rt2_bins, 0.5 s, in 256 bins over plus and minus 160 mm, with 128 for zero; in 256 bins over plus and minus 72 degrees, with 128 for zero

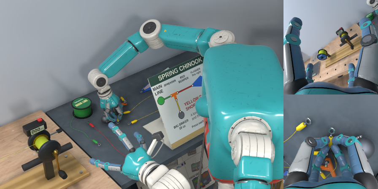R 460 -350 13, -32 -3 -95, 73 -64 -22, 7, tips 0 -11 123, 12 0 122, 0 9 122, -13 0 123. L 393 323 431, 66 -75 -7, -74 -67 5, 126, tips 0 73 123, 73 0 123, 0 -73 123, -73 0 123. Base. Camera 278 1261 1258, 4 -82 -57, -100 -3 -3

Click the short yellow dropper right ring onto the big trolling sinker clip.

0 126 127 136 133 99 131 255 128 132 126 123 128 125 128 123 125 133 128 125 128 128 128 128 128 128 0 128 128 128 128 128 128 128 128 128 128 128 128 128 128 128
